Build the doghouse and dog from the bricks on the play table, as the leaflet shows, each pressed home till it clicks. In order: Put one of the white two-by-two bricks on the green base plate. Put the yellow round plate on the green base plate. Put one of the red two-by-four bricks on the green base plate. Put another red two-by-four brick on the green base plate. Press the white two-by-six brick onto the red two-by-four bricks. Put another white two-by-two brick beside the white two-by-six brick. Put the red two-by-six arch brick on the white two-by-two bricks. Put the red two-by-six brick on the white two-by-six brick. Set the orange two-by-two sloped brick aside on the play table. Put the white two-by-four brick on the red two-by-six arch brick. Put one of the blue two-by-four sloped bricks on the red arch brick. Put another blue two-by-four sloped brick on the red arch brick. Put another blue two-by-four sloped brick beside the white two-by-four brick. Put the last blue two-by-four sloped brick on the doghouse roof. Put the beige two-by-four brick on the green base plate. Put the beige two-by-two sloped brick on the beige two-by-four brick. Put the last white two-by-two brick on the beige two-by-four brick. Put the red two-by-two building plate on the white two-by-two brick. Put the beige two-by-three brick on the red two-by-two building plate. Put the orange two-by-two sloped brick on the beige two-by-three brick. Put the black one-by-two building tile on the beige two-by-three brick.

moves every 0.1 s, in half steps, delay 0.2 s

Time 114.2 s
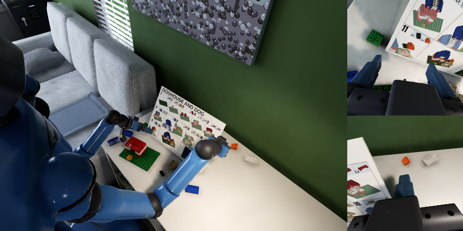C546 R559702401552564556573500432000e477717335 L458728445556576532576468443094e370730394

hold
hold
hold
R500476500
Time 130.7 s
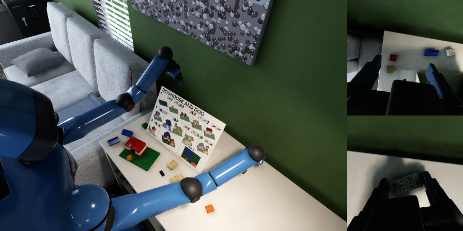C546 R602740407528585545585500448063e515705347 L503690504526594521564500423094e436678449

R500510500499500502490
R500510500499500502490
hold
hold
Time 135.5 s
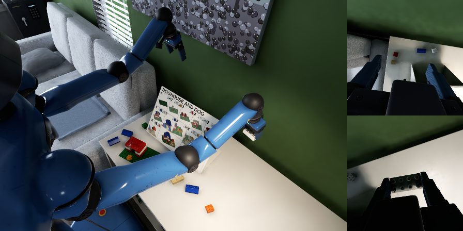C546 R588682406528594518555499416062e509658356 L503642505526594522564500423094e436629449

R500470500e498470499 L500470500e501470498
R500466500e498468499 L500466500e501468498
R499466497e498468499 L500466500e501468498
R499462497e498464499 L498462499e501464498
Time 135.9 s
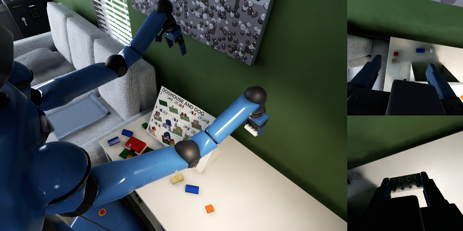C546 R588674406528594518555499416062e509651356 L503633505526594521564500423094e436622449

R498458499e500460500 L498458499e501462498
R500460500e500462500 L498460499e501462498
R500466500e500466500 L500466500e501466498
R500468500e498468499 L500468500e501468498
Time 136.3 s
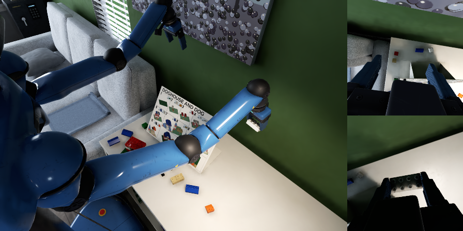C546 R588666406528594518555499416062e509643356 L503625505526594522564500423094e436613449

R500464500e498466499 L500464500e501466498
R500462500e500464500 L498462499e501464498
R498464499e500466500 L498466499e501468498
R498466499e498466499 L498466499e501468498
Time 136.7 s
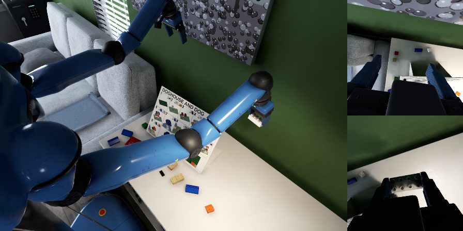C546 R588658406528594518555499416062e510635356 L503617505526594522564500423094e436606449

R500462500e498464499 L500462500e501462498
R500462500e500464500 L500462500e501464498
R498466499e500468500 L500466500e501468498
R498468499e498468499 L500468500e501468498
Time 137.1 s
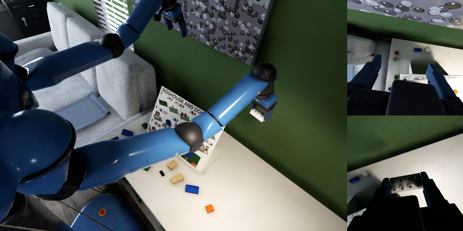C546 R588650406528594518555499416062e509627356 L503609505526594522564500423094e436598449

R500468500e498466499 L498468499e501470498
R500472500e498468499 L498472499e501474498
R498480499e498478499 L498480499e501480498
R500486500e498486499 L500486500
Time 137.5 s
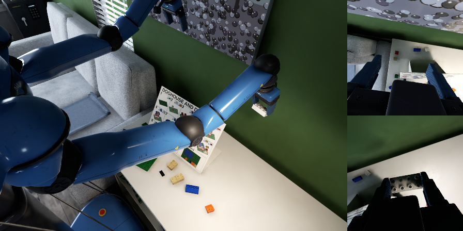C546 R588643406528594518555499416062e509620356 L503602505526594522564500423094e436591449

R500494500
hold
hold
hold
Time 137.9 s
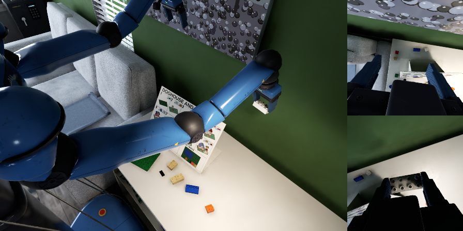C546 R588642406528594518555499416062e509618356 L503601505526594521564500423094e436590449

hold
R476510502497492501500
R449524505496480502500
R426538508494470506500
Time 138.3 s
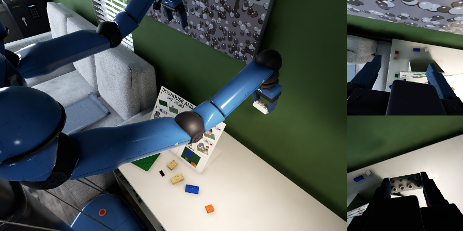C546 R586643406528594518557499418062e508620356 L503601505526594521564500423094e436590449

R408546512493462508500
R396552512494458506500
R394554513497458505500
R395556514500456500500
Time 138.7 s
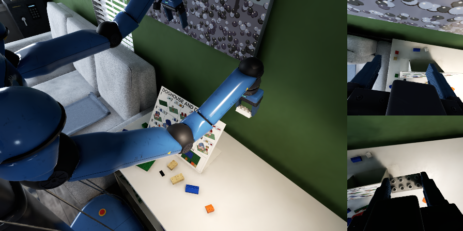C546 R564654409518596521579498439062e499636356 L503601505526594521564500423094e436589449

R395554514506456494500
R395554514507456495500
R395554514505456499500
R393554515503456499500
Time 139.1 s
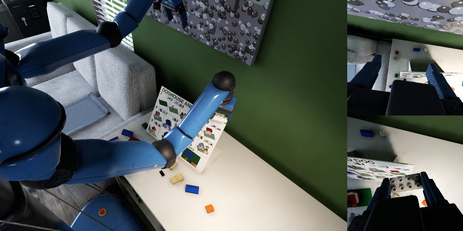C546 R541666412513595529595497468062e485653352 L503601505526594521564500423094e436589449

R394554513502456501500
R392556512501456505500
R392554512500456507500
R393554510500456509500
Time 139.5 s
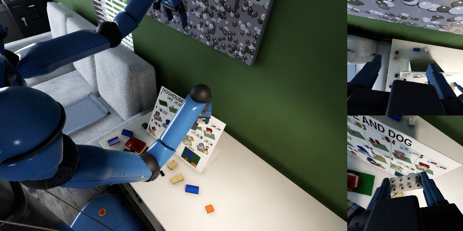C546 R517679415500594533600499502062e472664346 L503601505526594521564500423094e436589449

R393554510499454511500
R391554509500454512500
R391554509499456513500
R394554508502456513500
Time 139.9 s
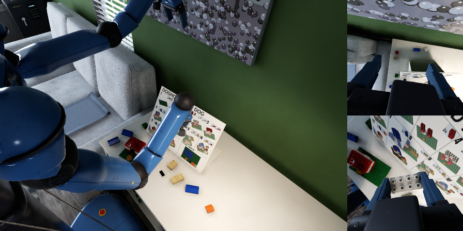C546 R496690417485594530595505532062e461670343 L503601505526594521564500423094e436589449

R394552508505456512500
R393552510510458510500
R395552511515458506500
R397552510518462505500
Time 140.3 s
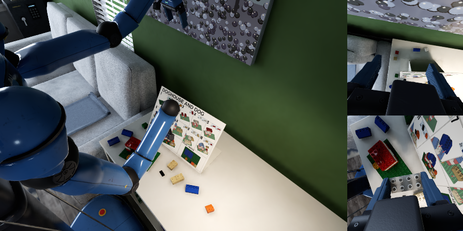C546 R469703420466590525575510565062e453673339 L503601505526594521564500423094e436589449

R402552511518464505500
R419550509516470504500
R438546508514476503500
R460542505510484503500
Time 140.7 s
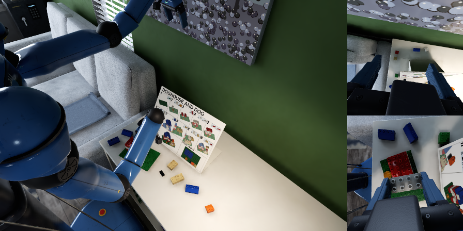C546 R451714422457587526557504582062e446676334 L503601505526594521564500423094e436589449

R478538501506492501500
R490522501
hold
hold
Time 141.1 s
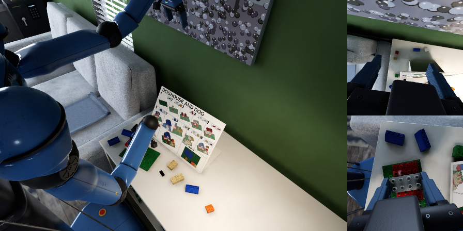C546 R444721423454585527551501586062e445676332 L503601505526594521564500423094e436589449

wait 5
R502504501500498500500
R502508501
R502506501
R500506500
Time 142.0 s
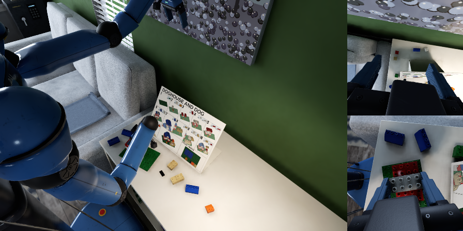C546 R445722423453585526550501587062e445676333 L503601505526594521564500423094e436589449

R500508500
R498510499
R499512497
R499514497
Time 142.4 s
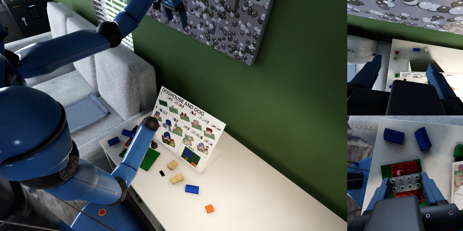C546 R445724423453584526550500587062e445676333 L503601505526594521564500423094e436589449

hold
hold
hold
R499522495
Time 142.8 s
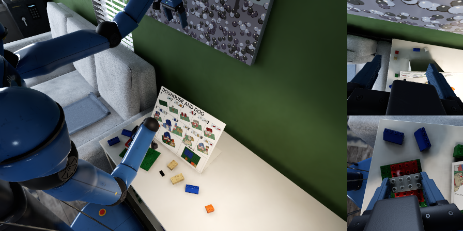C546 R445724423453584527550500587062e445676333 L503601504526594522564500423094e436590449

R498530492
R498528492
hold
hold
hold
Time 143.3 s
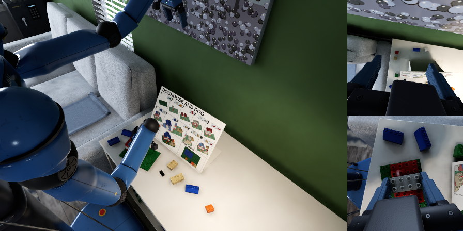C546 R445724423453584528550499587062e445676332 L502600504526594522564500423094e436590449

R498530492
R498532492
hold
hold
R499532490
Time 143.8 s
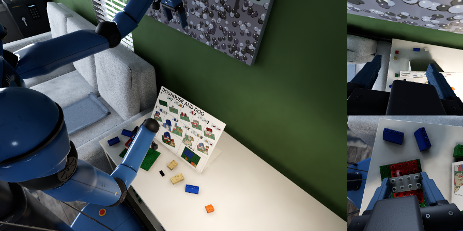C546 R445724423453584528550499587062e445676332 L502600504526594522564500423094e436590449

hold
R498530492
R499518495
R499506497496500500511
R499502497
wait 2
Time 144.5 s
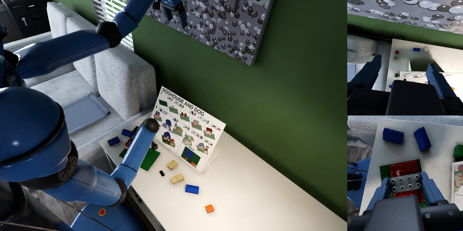C546 R445724423453584528550499587062e445676332 L503601505526594521564500423094e436590449

hold
hold
R497496501 L498502499503500499485
R500480500 L491518495507498492500
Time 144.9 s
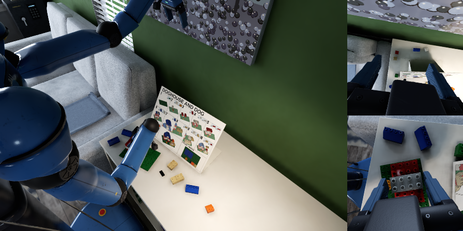C546 R445725423453584527550500587073e445676332 L503601504526594522564500423094e436589449

R503462499498500499500 L484536488511496485500
R523464483492508498500 L473554482511494481500
R550474462484520496500 L464568475511492481500
R568488445480528495506 L456580468510492483500
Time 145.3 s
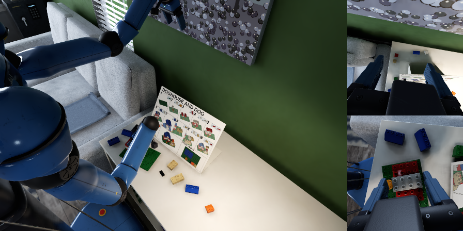C546 R446719423454585526551501586073e445676332 L500606503533590528565499424079e434610448

R581502436476534493500 L452588463505492487500
R587512432474538492500 L447594463500490491500
R590516432474538492500 L446596462496490495500
R591518430475540491500 L443598463494490499500
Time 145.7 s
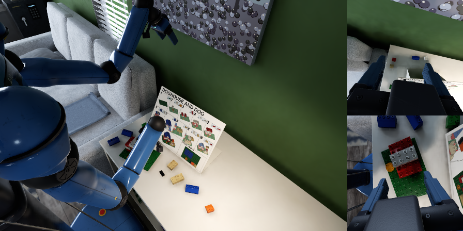C546 R462717410463590521569511571079e446677327 L490624496542584535570495429079e424638440

R590516432478540490500 L443598463492490502500
R590516432479540488500 L444596461491490504500
R589516429479540488500 L444596461488490505500
R589516429482540487500 L444596461486490508500
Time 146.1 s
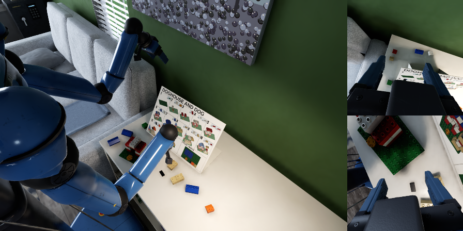C546 R482721395475596515588516544079e448678324 L478645487540585535575491434079e412656431

R591518430483542486500 L443598458485492510500
R590518432483542486500 L443598458484492512500
R589520433486540485500 L443596458483490513500
R579522439487536486500 L443596458483490513500
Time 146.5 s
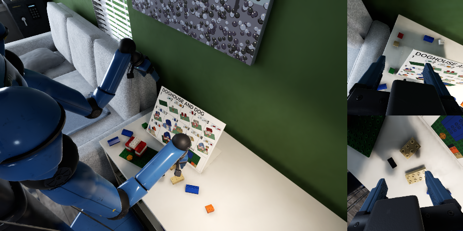C546 R501724379487599508598512513079e450678322 L465667478533590528580490441079e399668421

R565524450489530487500 L441596457482490515500
R549528463493522489500 L440594459481488517500
R532532477497514494500 L440596459484490516500
R517526487498508496500 L440596459484490516500
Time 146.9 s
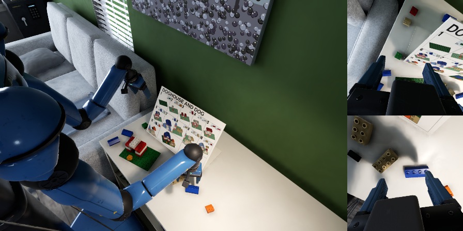C546 R517729367497600501599503487079e453677321 L452688469520596518585491449079e389674412

R506512494 L441594457484490516500
L443592458485490514500
L446592462488490514500
L454586467490490510500
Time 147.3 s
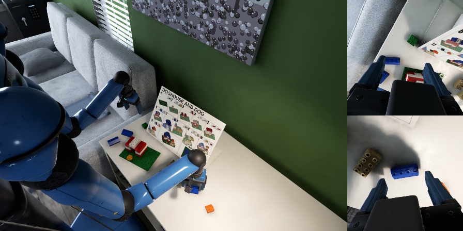C546 R521734365500600500598500482079e454677321 L439710460507600507590496457079e378678403

L464572475494492506500
L475558483498496503500
L485550489499498502500
L492536493
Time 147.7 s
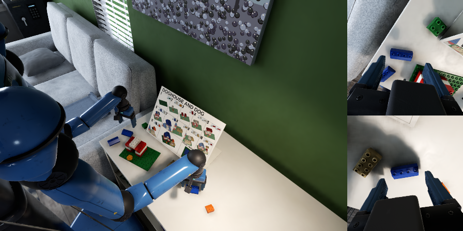C546 R520734365500600500598500482079e454677321 L430728453500600501593500463079e372679397

hold
L500502500
hold
hold
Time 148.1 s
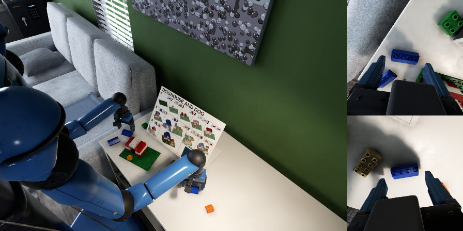C546 R520734365500600500598500482079e454677321 L428734452500600500593500463079e371679396

L498516499500498500500
L496534495
L496538495
L498532499500500500460
L500520500500500500460
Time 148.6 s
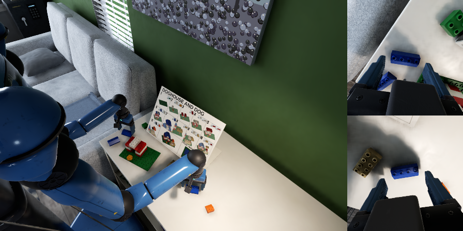C546 R520734365500600500598500482079e454677321 L428739452500600500593500464079e371679396

L500510500500500500460
hold
hold
L500498500500500500460
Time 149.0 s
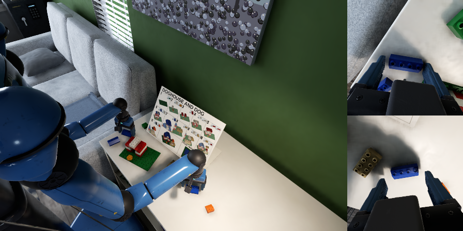C546 R520734365500600500598500482079e454677321 L428743452499600500593501464072e371679396

L500500500500500500490
L500500500500500500490
L500500500500500500490
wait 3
L501474498
L502446497500506500500
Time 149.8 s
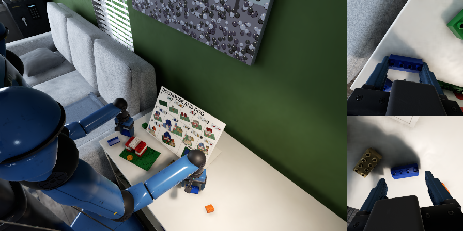C546 R520734365500600500598500482079e454677321 L428743452499600500593500464062e371679396

L504426484498530499500
L510420471498556499500
L515436465500572500500
L517456462499580502500
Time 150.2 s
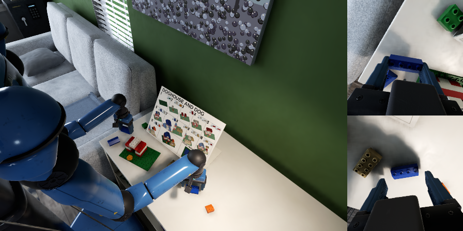C546 R520734365500600500598500482079e454677321 L429730449500600500586500450062e370679395

L517472459499582502500
L517480459500582500500
L517484459500582500500
L517488459500580500500
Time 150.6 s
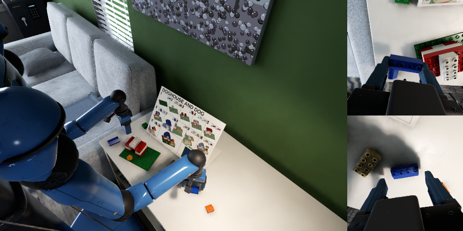C546 R520734365500600500598500482079e454677321 L433721439500600500534500406062e369679394

L515492462500576500500
L514494467497570501500
L512500470497560501500
L511508476500550500500
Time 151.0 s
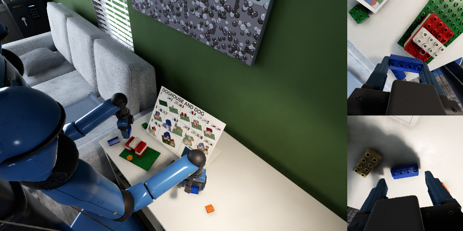C546 R520734365500600500598500482079e454677321 L436719432500600501483501401062e369679393

L507524483500532500500
L503534490500516500500
L500522496501508498500
L500506500
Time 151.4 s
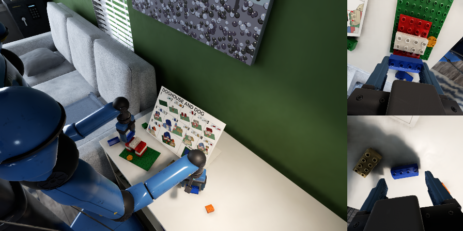C546 R520734365500600500598500482079e454677321 L438724427499600500452500413062e368679392

hold
hold
R500520500 L503502499
R500538500 L506504497500498500500
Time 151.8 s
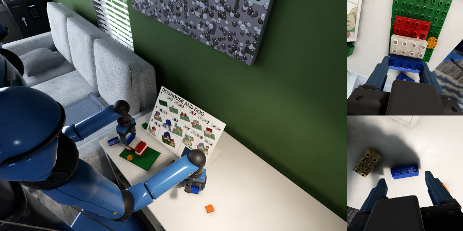C546 R520734365500600500598500482079e454677321 L438725427500600501450501413062e367679392

R500540500 L506504497
R500534500501502498460 L504502498
R500522500501502498460 L501504498
R500510500500500500460 L500506500
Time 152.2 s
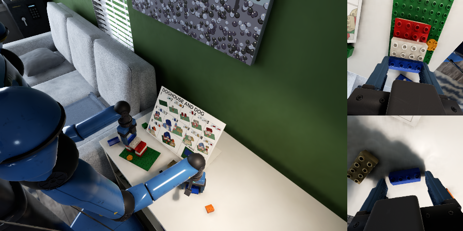C546 R520742365500600500598500481079e454677321 L439725426500600501451500413062e368679392

R500502500500500500460 L500508500
R500500500500500500460 L500510500
R500500500500500500490 L498512499
R500500500500500500490 L498514499
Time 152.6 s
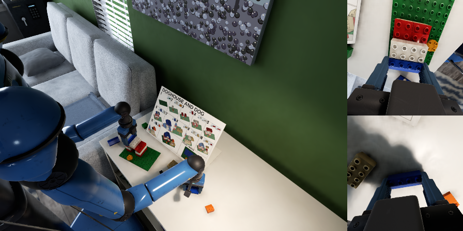C546 R520743365500600500598500481063e454677321 L439726426500600501451501413062e368679392

R500500500500500500490
L498514499
hold
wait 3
L497524498
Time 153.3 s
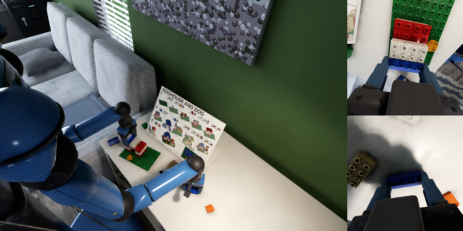C546 R520743364500600500598500481062e454677321 L439726426500600501451501413062e368679392

L495530497
L495526497
hold
hold
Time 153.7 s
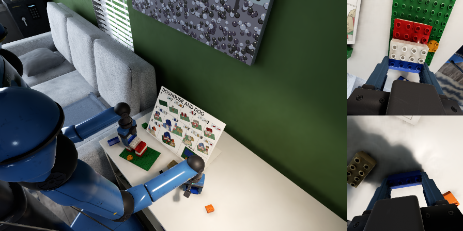C546 R520743364500600500598500481062e454677321 L439727426501600501451501413062e367679392

L497514498
L498504499499500502511
L500502500
hold
hold
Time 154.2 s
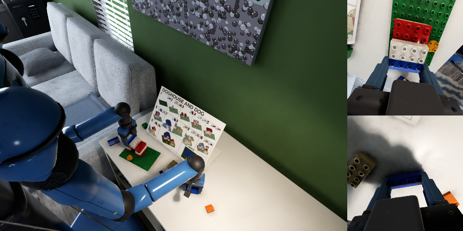C546 R520743365500600500598500481062e454677321 L439727426500600501451501413069e367680392

R499496502 L498496499
R494478503500496500500 L498474499
R484458512500492500500 L495454501500502500500
R458452533500478500500 L467456513499516502500
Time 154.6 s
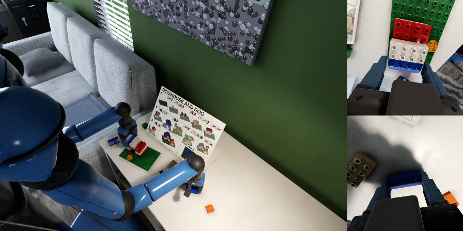C546 R520741365500600500598500482062e453677321 L439725426500600501451501413073e368679392

R433456554500464500500 L433472524499532502505
R418464563500456500500 L414506529500542500500
R412470569499454502500 L409538531500544500500
R411474571499452502500 L418550527499540502500
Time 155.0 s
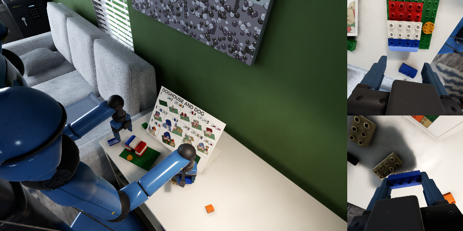C546 R507732375501600500600499507062e448678321 L427720431500600500434500425078e361679388

R413476572502452501500 L436550523499534502500
R414478570501452503500 L458546517502522501500
R413476572501452503500 L474540508502512501500
R411476571502452501500 L486524504
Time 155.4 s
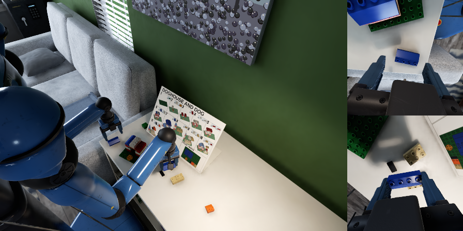C546 R487726391501600500591499542062e445678324 L412730436500600500417499444078e355678381

R411476571500452500500 L495508501500502500500
R413478572499452502500
R416482570501454503500
R427492560502460501500
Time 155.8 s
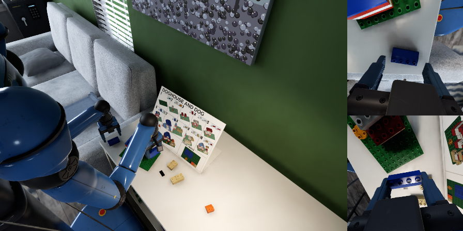C546 R468721407501600500569500572062e444676332 L410734437499600500416499446078e355678380

R441504547500470500500
R464520528500482500500
R484532512502490501500
R495524504
